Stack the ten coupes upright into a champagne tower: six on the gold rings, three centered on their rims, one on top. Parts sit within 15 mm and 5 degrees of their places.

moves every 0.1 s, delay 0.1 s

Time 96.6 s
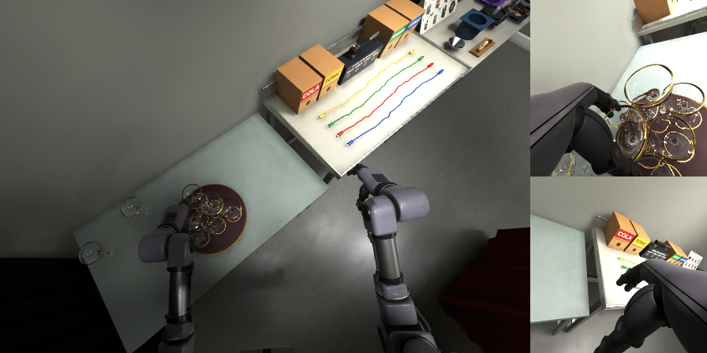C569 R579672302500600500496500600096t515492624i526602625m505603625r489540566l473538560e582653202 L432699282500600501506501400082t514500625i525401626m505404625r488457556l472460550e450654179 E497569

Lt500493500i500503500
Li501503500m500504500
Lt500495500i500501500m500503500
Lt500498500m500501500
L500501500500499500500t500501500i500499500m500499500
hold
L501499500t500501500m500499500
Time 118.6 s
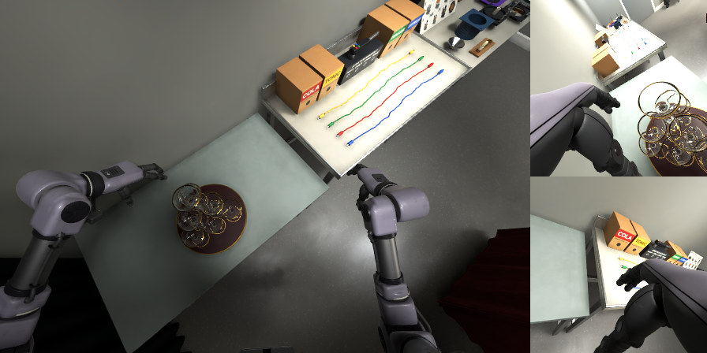C569 R579672302500600500496500600096t515492624i526602625m505603625r489540566l473538560e583653202 L411653298500600500434500425096t515513623i526394624m505394625r489460566l473462559e375619203 E497569

L461495505
L469498503
L478501502
L489501501
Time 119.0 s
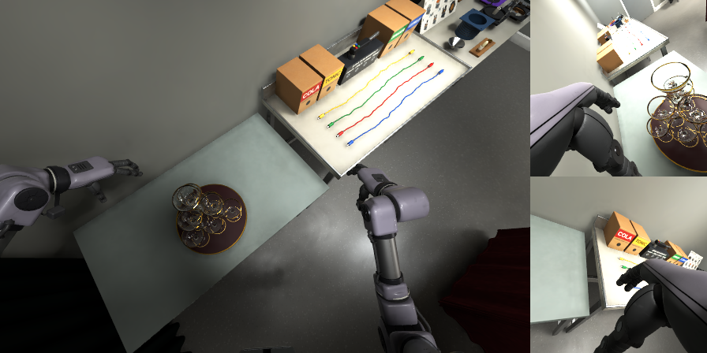C569 R575669305500600500495500600096t515492624i526602625m505603625r489540566l473538560e580650205 L390647300500600500434500425096t515513623i526394624m505394625r489460566l473462559e364597202 E497569

L497500501
hold
hold
hold
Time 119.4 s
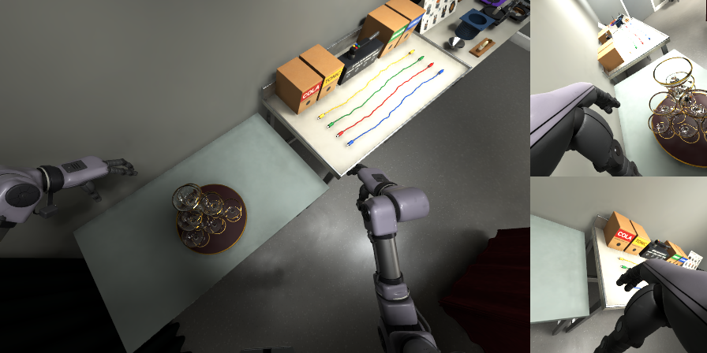C569 R575669305500600500495500600096t515492624i526602625m505603625r489540566l473538560e580650205 L387648301500600500434500425096t515513623i526394624m505394625r489460566l473462559e363596203 E497569

hold
hold
hold
hold
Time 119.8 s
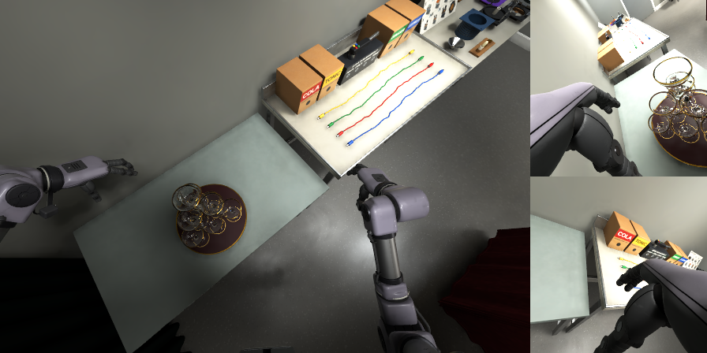C569 R579672302500600500496500600096t515492624i526602625m505603625r489540566l473538560e582653202 L391651301500600500433500425096t515513623i526394624m505394625r489460566l473462559e366600203 E497569

hold
hold
hold
hold
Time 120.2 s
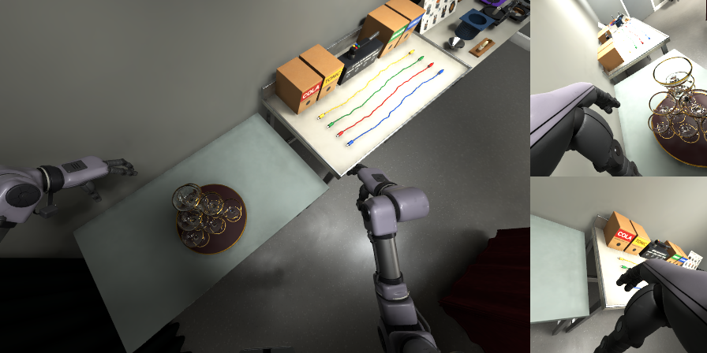C569 R575669305500600500495500600096t515492624i526602625m505603625r489540566l473538560e580650205 L387648301500600500434500425096t515513623i526394624m505394625r489460566l473462559e363596203 E497569

done
